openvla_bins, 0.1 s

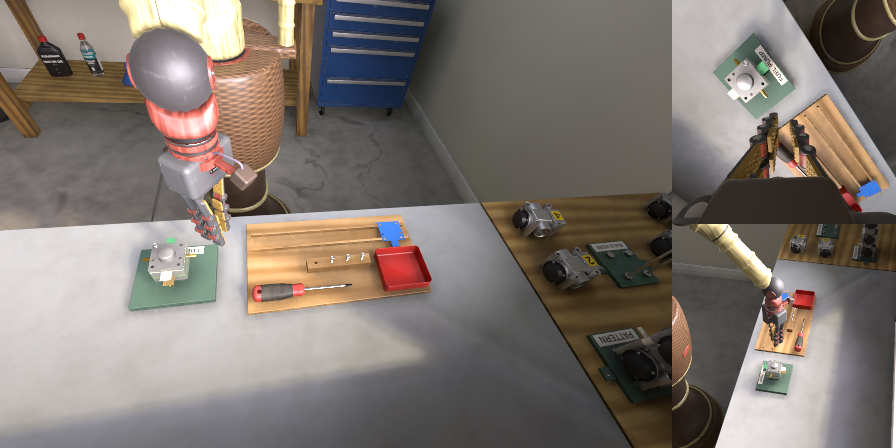R -211 7 555, -12 62 77, 42 -67 61, 18. Camera 601, 13 -62 -77

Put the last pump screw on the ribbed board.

107 127 125 123 150 155 35
